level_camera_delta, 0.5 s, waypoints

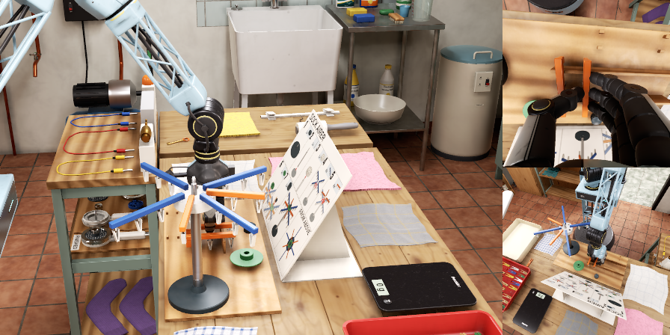R -108 846 1500, -1 100 6, -12 -6 99, 6, tips 0 -15 175, 30 14 178, 0 14 178, -30 14 178. Camera 1714, 0 42 91, 100 0 0

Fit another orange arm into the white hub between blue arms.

R499430494499520502494t500522489i500487495m500486495r500488495
